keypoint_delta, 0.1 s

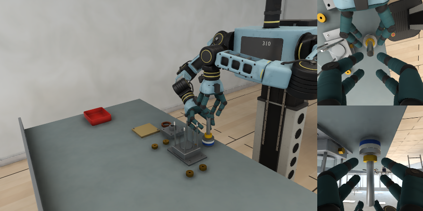R 165 457 881, 35 57 -74, 90 0 43, 40, tips 19 -28 131, 19 28 131, -19 28 131, -19 -28 131. L 180 375 844, 0 100 0, 95 0 31, 23, tips 18 19 131, 19 -19 131, -19 -19 131, -19 19 131. Base. Camera 530, -2 37 93, 100 6 0

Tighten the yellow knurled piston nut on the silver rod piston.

R501504497521499509481499490t500513497i500481495m500481495r500519495 L501502501490501497508501503t500495500i500505500m500505500r500496500 B500500500
